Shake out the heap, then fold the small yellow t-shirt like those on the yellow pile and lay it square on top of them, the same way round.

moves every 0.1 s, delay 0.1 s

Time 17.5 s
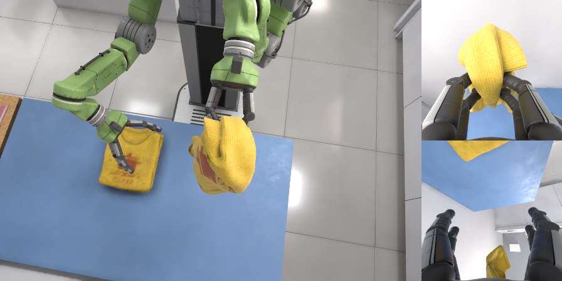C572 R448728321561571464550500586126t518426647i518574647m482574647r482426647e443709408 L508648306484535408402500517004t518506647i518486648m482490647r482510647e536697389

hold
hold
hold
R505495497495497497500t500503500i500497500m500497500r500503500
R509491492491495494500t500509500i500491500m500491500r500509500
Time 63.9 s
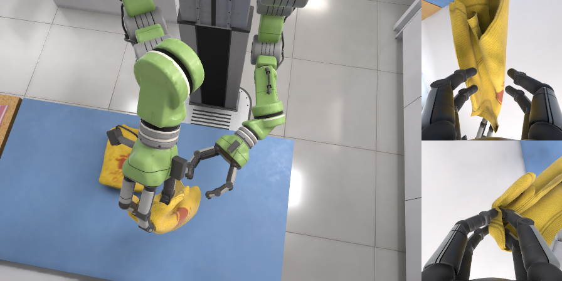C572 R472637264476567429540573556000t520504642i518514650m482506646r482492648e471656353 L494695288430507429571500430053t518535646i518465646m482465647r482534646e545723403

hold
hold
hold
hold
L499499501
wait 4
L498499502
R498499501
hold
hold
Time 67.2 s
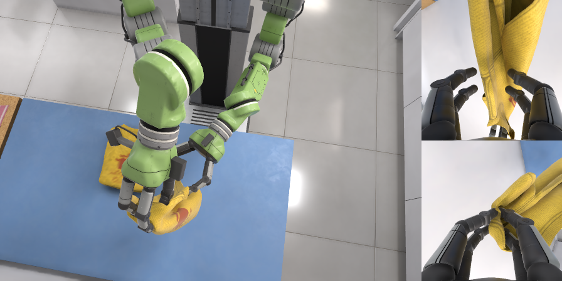C572 R472637264476567429540573556000t520504642i518514650m482506646r482492648e471656353 L479690289435507424576500435053t518535646i518465646m482465647r482534646e544721400

hold
hold
hold
hold
hold
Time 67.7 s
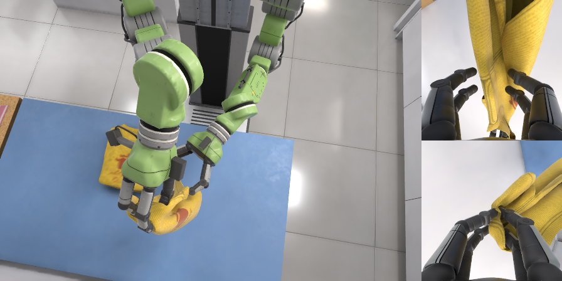C572 R472637264476567429540573556000t520504642i518514650m482506646r482492648e471656353 L479690288435507424576500435053t518535646i518465646m482465647r482534646e544721399

hold
hold
hold
hold
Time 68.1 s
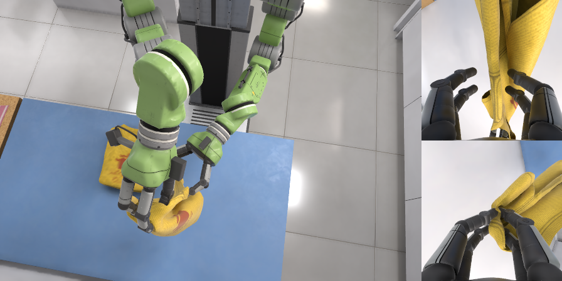C572 R472637264476567429540573556000t520504642i518514650m482506646r482492648e471656353 L479690288435507424576500435053t518535646i518465646m482465647r482534646e544721399

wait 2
Lt500495500i500505500m500505500r500495500
hold
Lt500495500m500505500
Lt500495500i500505500m500505500r500495500
Lt500495500i500504500m500505500r500496500
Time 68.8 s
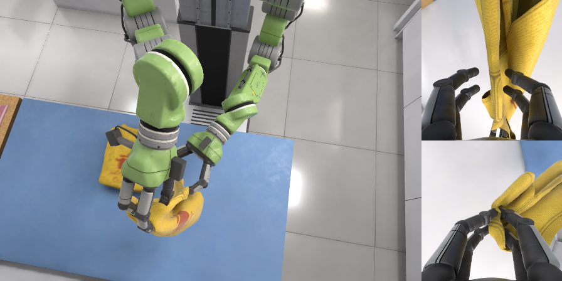C572 R472637264476567429540573556000t520504642i518514650m482506646r482492648e471656353 L479690288435507424576500435043t518529647i518470646m482471647r482530646e544721399

Lt500495500i500504500m500505500r500496500
Lt500495500i500504500m500505500r500496500
Lt500495500i500504500m500505500r500496500
Lt500495500i500504500m500505500r500496500
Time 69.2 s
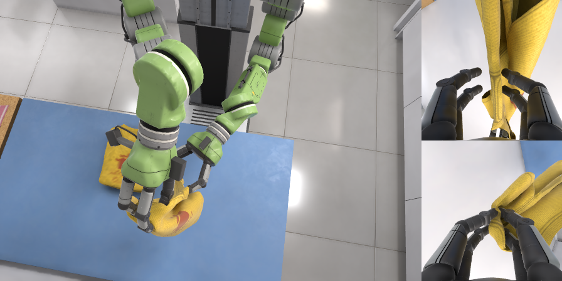C572 R472637264476567429540573556000t520504642i518514650m482506646r482492648e471656353 L479690288435507424576500435031t518523647i518475646m482476647r482525646e544721399

Lt500495500i500504500m500505500r500496500
Lt500495500i500504500m500505500r500496500
Lt500495500i500504500m500505500r500496500
Lt500495500i500504500m500505500r500496500
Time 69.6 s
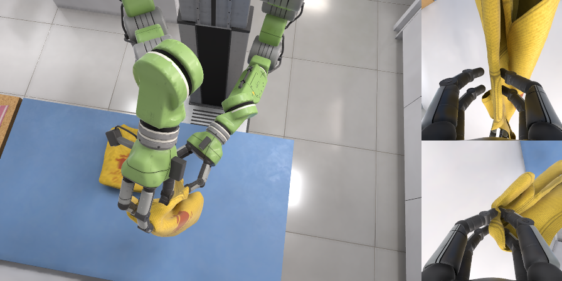C572 R472637264476567429540573556000t520504642i518514650m482506646r482492648e471656353 L479690288435507424576500435021t518516647i518480646m482482647r482520646e544721399

Lt500495500i500504500m500505500r500496500
Lt500495500i500504500m500505500r500496500
Lt500495500i500504500m500505500r500496500
Lt500495500i500504500m500505500r500496500
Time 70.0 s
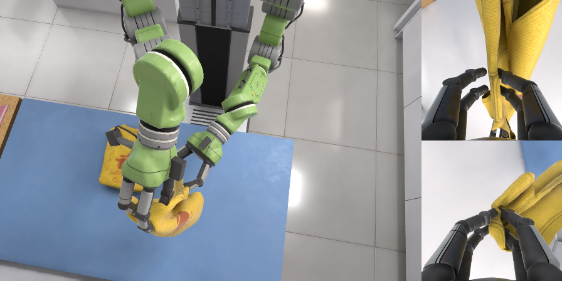C572 R472637264476567429540573556000t520504642i518514650m482506646r482492648e471656353 L479690288435507424576500435010t518510647i518484646m482488647r482516646e544721399

Lt500495500i500504500m500505500r500496500
Lt500495500i500504500m500505500r500496500
Lt500495500i500504500m500505500r500496500
Lt500495500i500504500m500505500r500496500
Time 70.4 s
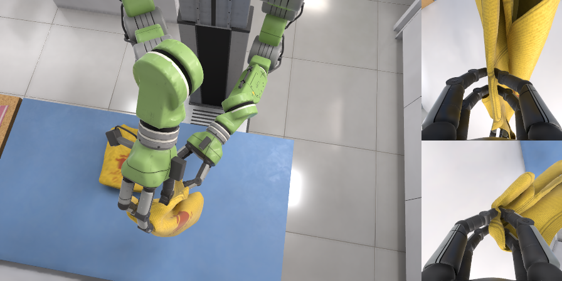C572 R472637264476567429540573556000t520504642i518514650m482506646r482492648e471656353 L479690288435507424576500435001t518505647i518488647m482493647r482511646e544721399

Lt500495500i500505500m500505500r500496500
Li500506500m500506500r500495500
Li500507499m500506499r500494500
Lt500497498i500503498r500493499
Lm500505498r500491498
Lt500488494i500516493m500516492r500485493
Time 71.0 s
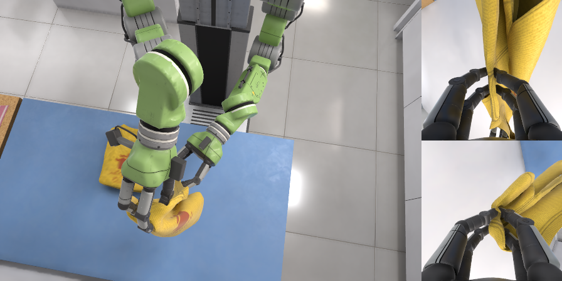C572 R472637264476567429540573556000t520504642i518514650m482506646r482492648e471656353 L479690288435507424576500435000t518503648i518489647m482494649r482510648e544721399

Lt500480489i500528486m500529483r500473485
Lt500473483i500538477m500539473r500463475
Lr500463476
Li500537478
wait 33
R499501505499499499500 L508494500499500494500
R499503509498498498500 L517488498498500488500
R499504511498497498500 L520485497497500486500
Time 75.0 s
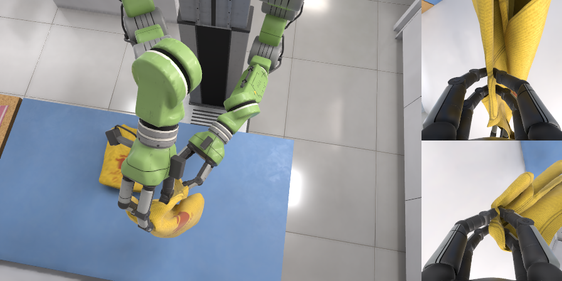C572 R472637265479566428540573555000t520504642i518514650m482506646r482492648e471658354 L482688287436512424576492435000t518503648i518489647m482494649r482510648e544720398

R499504511499497498500 L519485497497501486500
R498504511499498498500 L519485497498501486500
R498504512499498498500 L519486497498500486500
R498505513499498499500 L519485498498500486500
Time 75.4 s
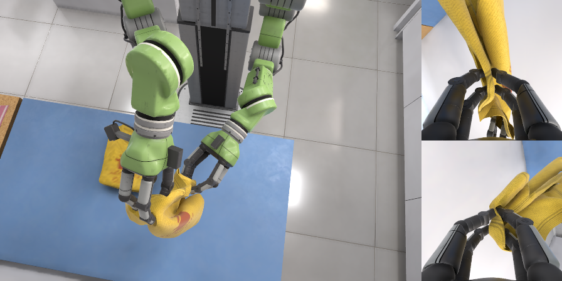C572 R472639268484565425540574555000t519501643i518512650m482506646r482492648e469662356 L491683284439522424572474435000t518503648i518489647m482494649r482510648e543717391

R498506514499498498500 L519484499497500486500
R499503513498498498500 L519485499497500485500
R498503510499498498500 L518486497498500485500
R499504508499497498500 L518487495498500486500
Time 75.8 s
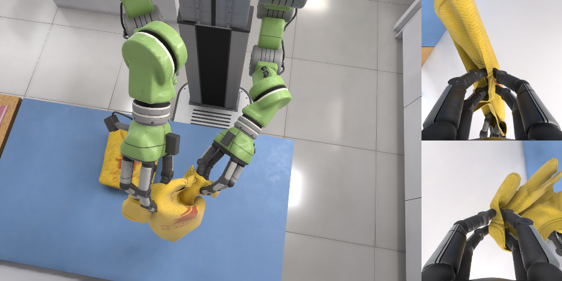C572 R472641274488563423539574555000t519501643i518513650m482506646r482492648e467667359 L500677283444531423564457436000t518503648i518489647m482494649r482510648e543712384

R499505507499497498500 L519486495498500486500
R499505508499498498500 L520486496498501486500
R499504510499498498500 L520485497498501486500r500464477
R500504512498497498500 L519485499499501488500
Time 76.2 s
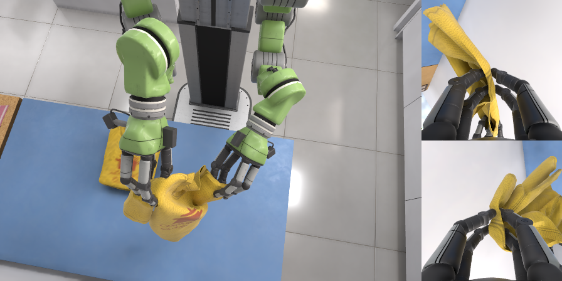C572 R472643276493562422539574555000t519501643i518512650m482506646r482492648e466671362 L509672280451540422552442437000t518503647i518489647m482494649r482510648e543707377

R501505512499497498500 L519483501500501490500
R501506512499497498500 L519484501500502491500
R501506511 L520485500500502491500
R501507510499498499500 L520484499500501491500
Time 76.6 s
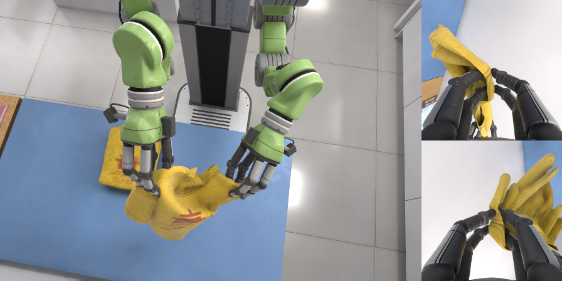C572 R472646281497560420539574555000t519501643i518512650m482506646r482492648e464676365 L518665280455546423541435437000t518503647i518489647m482494649r482509648e546700371

R502507510499497498500e498506502 L519485500500502491500e506480490
R501507510499497498500e496512504 L518485500500502491500e506483488
R500507511499497498500e496511507 L519484500500502491500e507485483
R500507511499497498500e495509509 L519484500500502490500e505492488
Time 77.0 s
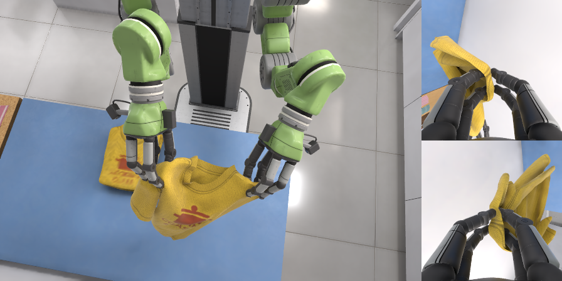C572 R473649285502559419538574555000t519501643i518512650m482506646r482492648e463681368 L526659279459552425530430435000t518503647i518489647m482494649r482509647e548693366

R501505511e497504504 L520483501500501490500t501474484e507483486
R501505512499497499500e497509507 L520484502500501491500e508484485
R501505511499497499500 L519485501500502492500
R500503507 L511491500500501494500
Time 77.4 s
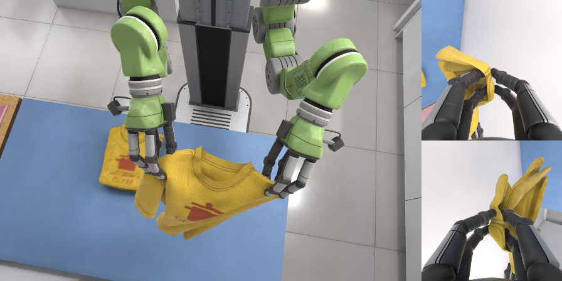C572 R474652289506557418538575555000t519502643i518512650m482506646r482492648e461685372 L535653279464557426518426435000t518503647i518488647m482494649r482509647e552686360

L503496501
hold
hold
R499499502500500499500
